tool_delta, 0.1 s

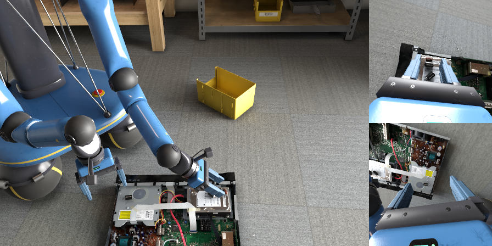R -277 779 603, 8 100 -4, -92 6 -38, 94. L 60 932 707, 71 70 -3, -4 0 -100, 48. Camera 1032, -4 67 74, 100 6 0

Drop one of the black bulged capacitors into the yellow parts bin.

L490500516501500499500
